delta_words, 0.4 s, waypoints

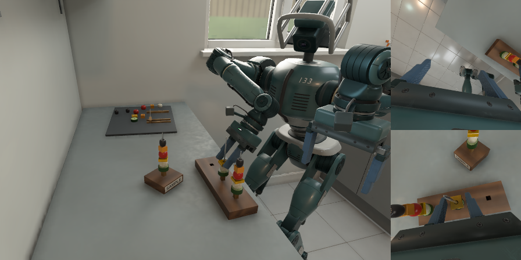R 99 408 658, -57 80 -20, -33 0 94, 42. L 285 276 417, 0 100 0, -59 0 80, 110. Base. Camera 508, 1 42 91, 100 -3 0

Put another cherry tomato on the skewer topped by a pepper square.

R right 7 up 10 away 2 tipaway 0 L up 1
